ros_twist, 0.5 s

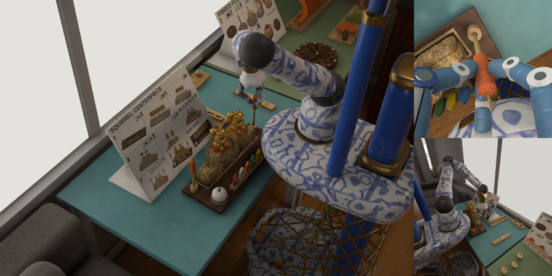R 323 -43 166, -10 -10 -99, -88 -45 14, 13, tips 0 -14 145, 13 7 145, -12 7 146. Base. Camera -291 1207 1320, 40 -60 -70, -84 -55 -1

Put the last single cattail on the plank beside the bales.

twist: {linear: {x: 0.000, y: -0.006, z: -0.038}, angular: {x: 0.00, y: 0.00, z: 0.00}}
gripper: {position: 0.000}
thumb: {thumb_x: 0.000, thumb_y: 0.000, thumb_z: 0.000}
index: {index_x: 0.000, index_y: 0.000, index_z: 0.000}
middle: {middle_x: 0.000, middle_y: 0.000, middle_z: 0.000}
cmd_vel: {linear: {x: 0.000, y: 0.000}, angular: {z: 0.000}}
